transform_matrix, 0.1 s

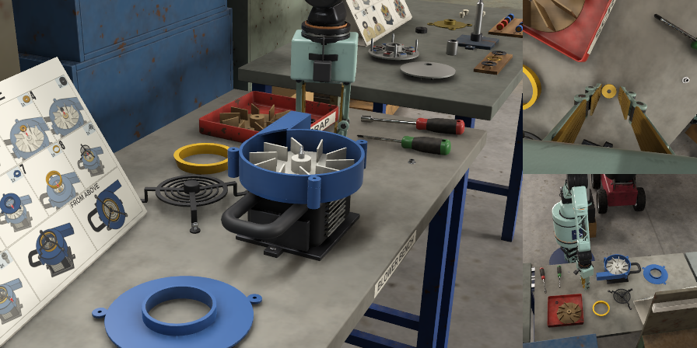R 662 -299 25, 0 0 -100, -99 17 0, 46. Base. Camera 817 1107 603, -3 -92 -40, -100 3 0
matrix: -0.172 -0.985 0.004 0.662 -0.985 0.172 -0.002 -0.299 0.001 -0.004 -1.000 0.025; gripper: 0.046
base: 0.000 0.000 0.000

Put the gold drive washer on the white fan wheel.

matrix: -0.171 -0.985 0.003 0.663 -0.985 0.171 -0.002 -0.299 0.002 -0.004 -1.000 0.039
